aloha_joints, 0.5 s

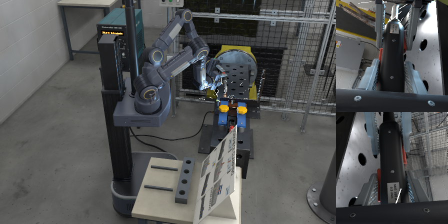R joints -26 63 5 109 -10 -55 82, 514 168 191, 69 68 -24, 31 2 95, 44. L joints 35 43 -1 107 80 66 -54, 507 226 194, 57 -80 -17, -31 -2 -95, 39. Torso joints 521. Base. Camera 277 -1718 1177, -5 83 -55, 100 5 -2
[0.607, 0.752, -0.010, 1.861, 1.396, 1.158, -0.951, 0.36, -0.449, 1.102, 0.089, 1.905, -0.168, -0.953, 1.434, 0.40, 0.521, 0.000, 0.000, 0.000]

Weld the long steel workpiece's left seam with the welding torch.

[0.604, 0.753, -0.008, 1.854, 1.399, 1.157, -0.950, 0.00, -0.444, 1.101, 0.087, 1.897, -0.174, -0.940, 1.436, 0.36, 0.521, 0.000, 0.000, 0.000]
